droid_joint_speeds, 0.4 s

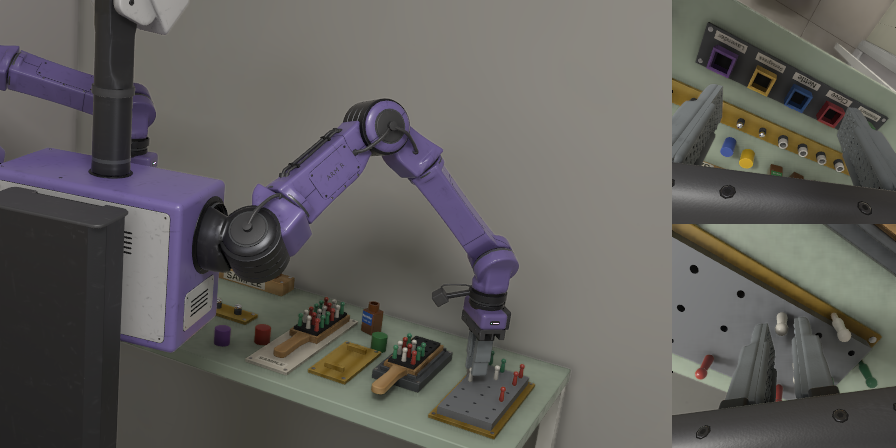R joints 135 21 -43 95 39 -49 7, 389 -583 55, 0 0 -100, 86 52 0, 19. L joints 144 44 61 130 99 92 -127, 338 120 232, 0 0 -100, -13 99 0, 94. Torso joints 768. Base. Camera -1308 -760 847, 92 26 -31, 30 -95 10

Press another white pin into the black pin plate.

[0.00, 0.00, 0.00, -0.01, 0.00, 0.00, 0.00, 1.00, 0.00, 0.00, 0.00, 0.00, 0.00, 0.00, 0.00, 0.00, 0.000, 0.000, 0.000, 0.000]
